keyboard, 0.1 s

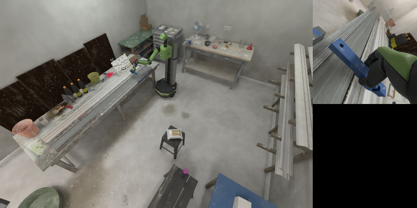R -511 1562 2157, -22 96 18, -60 1 -80, 25, tips 15 26 124, 21 66 125, 5 66 125, -12 65 122. Base. Camera 2388, -3 76 64, 100 4 0

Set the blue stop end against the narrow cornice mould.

> s1 q1 x15 B -2 0 1.8
